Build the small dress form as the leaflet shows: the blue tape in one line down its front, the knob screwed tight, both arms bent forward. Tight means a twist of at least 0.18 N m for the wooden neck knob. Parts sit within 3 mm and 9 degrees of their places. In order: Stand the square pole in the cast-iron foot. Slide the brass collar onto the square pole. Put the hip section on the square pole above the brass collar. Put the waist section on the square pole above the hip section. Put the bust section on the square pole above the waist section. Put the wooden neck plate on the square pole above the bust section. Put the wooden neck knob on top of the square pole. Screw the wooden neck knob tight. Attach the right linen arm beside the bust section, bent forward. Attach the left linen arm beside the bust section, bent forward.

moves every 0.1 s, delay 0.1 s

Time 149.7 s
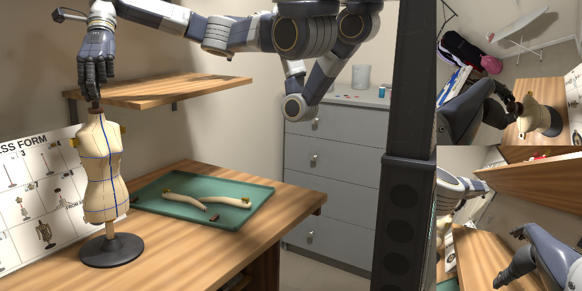C517 R498522580439574473426434488096t515488623i521606624m504606625r487607622l472604602e565571574 L430539478501600501521499598020t516472624i524437626m506437625r490459557l478458551e509513528

L501499499500550501500e525488511
L501499498500548501500
L501499499500547501500e508469502
L501499499500545500500
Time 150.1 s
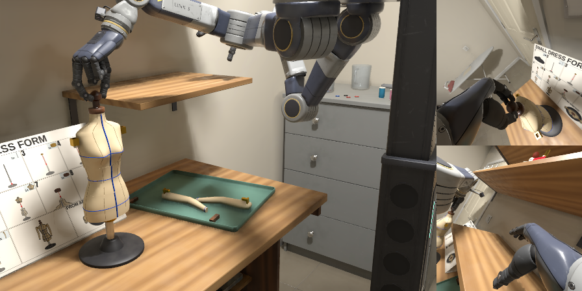C517 R498522580439574473426434488096t515488623i521606624m504606625r487607622l472604602e565571574 L431539478501600500582499557020t516472624i524437626m506437625r490457556l478458551e516504532

L501499499500544500500
L501499498500544501500e478476487
L501500498500546501500
L501500499500550500500t499484496e463477474
